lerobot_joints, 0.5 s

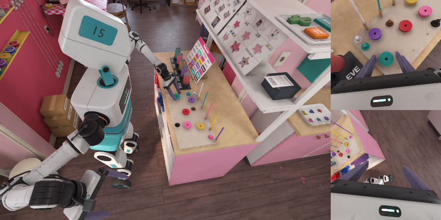R joints 95 127 -49 120 -56 104 -150, 211 -466 1191, 42 19 -89, -33 -88 -34, 128. L joints 61 90 -86 126 -119 36 22, 434 330 895, 52 -24 -82, -42 -91 0, 73. Torso joints 401. Base. Camera 378 -573 1878, -2 61 -80, 100 9 4
{"right_j1.pos": 95.3, "right_j2.pos": 126.8, "right_j3.pos": -49.1, "right_j4.pos": 120.0, "right_j5.pos": -55.7, "right_j6.pos": 104.0, "right_j7.pos": -150.2, "right_grip.pos": 100, "left_j1.pos": 60.7, "left_j2.pos": 89.8, "left_j3.pos": -86.1, "left_j4.pos": 125.5, "left_j5.pos": -118.8, "left_j6.pos": 36.2, "left_j7.pos": 22.1, "left_grip.pos": 57, "t1.pos": 401.3, "forward.pos": 0.0, "left.pos": 0.0, "turn_left.pos": 0.0}

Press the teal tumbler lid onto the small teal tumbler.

{"right_j1.pos": 95.3, "right_j2.pos": 126.8, "right_j3.pos": -49.2, "right_j4.pos": 120.0, "right_j5.pos": -55.7, "right_j6.pos": 104.0, "right_j7.pos": -150.3, "right_grip.pos": 100, "left_j1.pos": 61.3, "left_j2.pos": 90.9, "left_j3.pos": -85.3, "left_j4.pos": 126.0, "left_j5.pos": -117.0, "left_j6.pos": 37.0, "left_j7.pos": 21.3, "left_grip.pos": 34, "t1.pos": 401.3, "forward.pos": -0.3, "left.pos": 0.0, "turn_left.pos": 0.0}
